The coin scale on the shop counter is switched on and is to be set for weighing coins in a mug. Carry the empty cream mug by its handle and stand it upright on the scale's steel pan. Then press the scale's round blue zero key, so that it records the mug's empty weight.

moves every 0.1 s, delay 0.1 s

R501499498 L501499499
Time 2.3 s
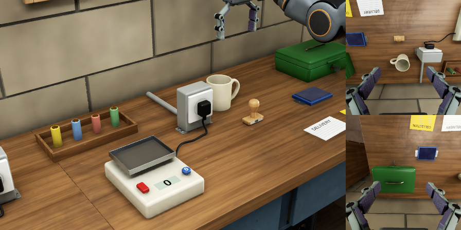C528 R631598611500600500418500443106e675569547 L542598549500600500418500443106e586569485

L501501500501498500500
L502503501502495501500
R501499499 L503507503503490501500
L503510505504486502500
L503512508504482502500
L504515509505480503500
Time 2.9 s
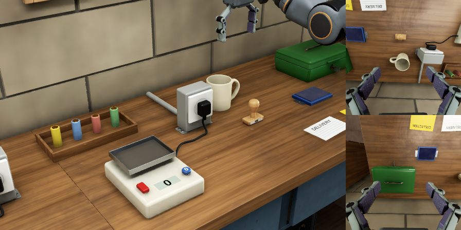C528 R631598610500600500418500443106e675569547 L542600550499600503424501435106e587571485

L504516510506478503500
L504517510507477504500
L504517510507477504500
L504517510506477503500
L504517510506477503500
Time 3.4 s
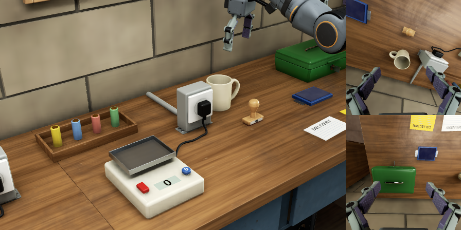C528 R631598611500600500418500443106e675569547 L543607554493599509447504415106e591576484

L504517510506477503500
L504517510506477504500
L504516509507477504500
L504516509507477504500
L504517509507477503500
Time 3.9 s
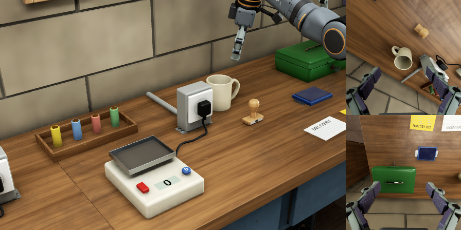C528 R631598611500600500418500443106e675569547 L545615559484598514478510403106e596579484

L503516510506477503500
L504517510506477503500
L504516510506478503500
L503515508506480503500
L503512507505483503500
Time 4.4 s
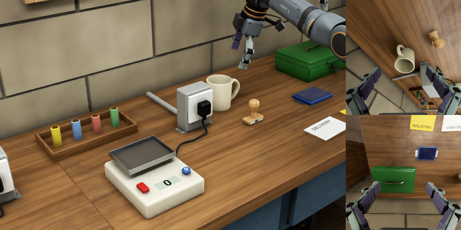C528 R631598611500600500418500443106e675569547 L546622564475596515511518402106e601581485

L503510505505485503500
L502508504504488502500
L502506503503490501500
L501504502502493501500
hold
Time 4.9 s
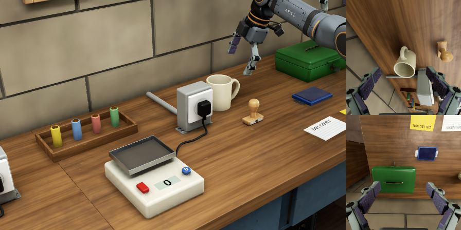C528 R631598611500600500418500443106e675569547 L547627567469594515531525408106e603581486

L501500499
hold
hold
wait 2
L501498497
L501497497
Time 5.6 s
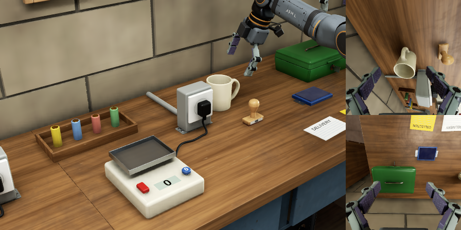C528 R631598611500600500418500443106e675569547 L547628567467593515534526410106e603580486

hold
hold
hold
L500507500500500500460
L500515502500500500460
L499524505500500500460
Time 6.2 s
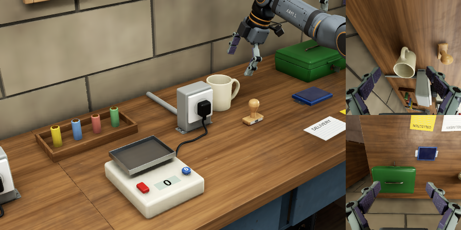C528 R631598611500600500418500443106e675569547 L547628567467593515534526410106e604581486

L499527506
L500526506500500500460
L500523505501500500460
L501517503501500500466
L501512501
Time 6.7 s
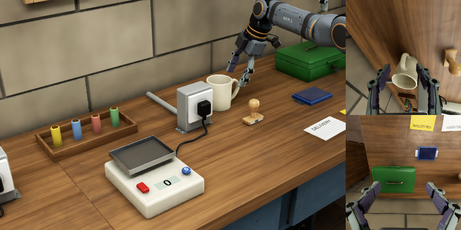C528 R631598611500600500418500443106e675569547 L546639570467594514534525409059e601576488

L501506500
hold
hold
hold
hold
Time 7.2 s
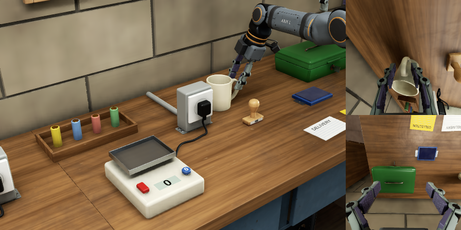C528 R631598611500600500418500443106e675569547 L546642571467593515534526410040e600574490

hold
hold
L502498497
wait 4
L501498497500500500460
hold
hold
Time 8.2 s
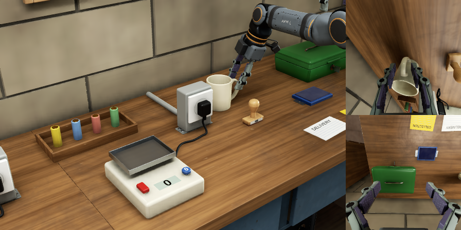C528 R631598611500600500418500443106e675569547 L546642571467593515534526410040e600574489

hold
hold
hold
hold
hold
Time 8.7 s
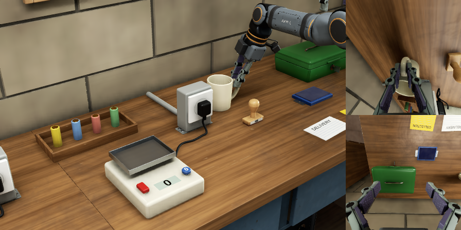C528 R631598611500600500418500443106e675569547 L546642571468593514534526410015e600574489

L502499496499502500500
L504499493497504499500
L506499489493507497500
L507499485490509496500
L508499482488511496500
L507499481488512496500
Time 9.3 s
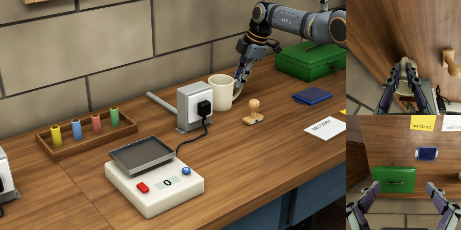C528 R631598611500600500418500443106e675569547 L548642568471595509527518405015e600574490

L507499481488512496500
L507499483488512497500
L506495486491509498500
L504489491
L502482495
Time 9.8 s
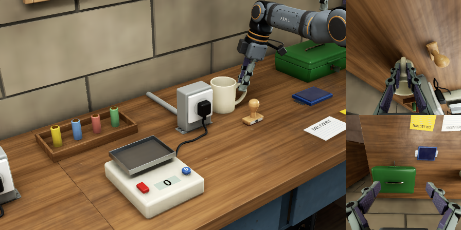C528 R631598611500600500418500443106e675569547 L551642562476597498512501401014e599573490

L501477498
L501477498
L502480498
L501485498
L501491498
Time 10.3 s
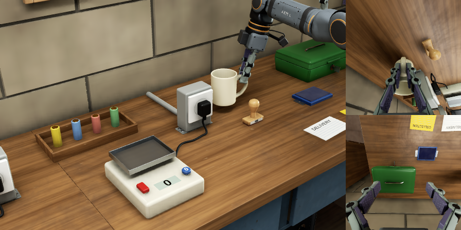C528 R631598611500600500418500443106e675569547 L551635562477597498511500401014e600575489

hold
hold
L501497498499500501500
hold
hold
hold
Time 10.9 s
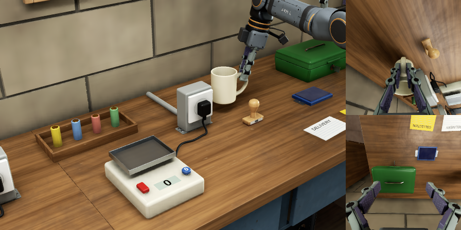C528 R631598611500600500418500443106e675569547 L551633562476597497511499401014e600574490

L498489499
L495480500
L490467502501501501500
L487459501
L481449499
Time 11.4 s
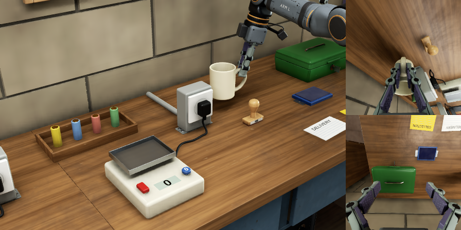C528 R631598611500600500418500443106e675569547 L549629562476597497511499401014e599573490

L476444495500501501500
L468442487
L463445478500501501500
L459454466500501501500
L457464457500502501500
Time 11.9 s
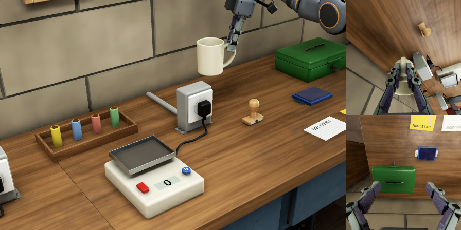C528 R631598611500600500418500443106e675569547 L538607560476597498509500400014e592566491

L457477448
L459487443
L461497440
L464503439500500501500
L466509438
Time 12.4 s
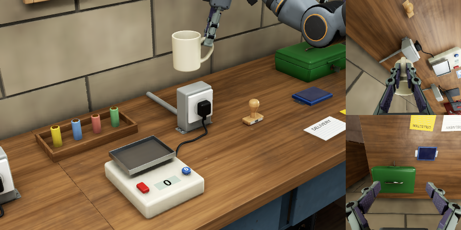C528 R631598611500600500418500443106e675569547 L520598540476597499507501400014e581572480

L468512437
L471515436
L473517436
L475519436
L476519437
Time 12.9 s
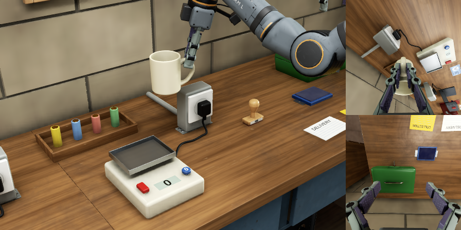C528 R631598610500600500418500443106e675569547 L506604514476597500507501400014e572580459

L478519439
L481518442
L484517447
L487514453
L490512459
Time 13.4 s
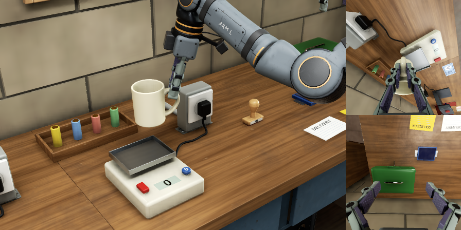C528 R631598610500600500418500443106e675569548 L497613489476597500507501400014e566581434

L493510465
L495507472
L497504479
L499501487
hold
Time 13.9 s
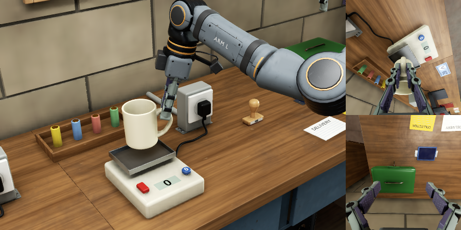C528 R631598610500600500418500443106e675569548 L493618476476597499507501400014e564577420

hold
hold
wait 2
L502498500501500501500
hold
hold
